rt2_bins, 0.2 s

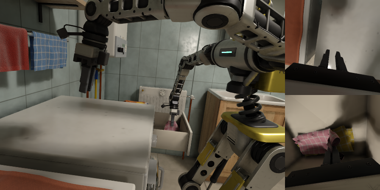R 136 -562 627, 4 25 -97, -16 -95 -25, 3. L 611 169 1017, 18 -4 -98, -19 -98 0, 20. Base. Camera 488 687 1120, -8 -97 -22, -99 7 8

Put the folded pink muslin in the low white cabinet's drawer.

0 127 119 118 116 130 128 255 128 128 128 128 128 128 208 128 128 128
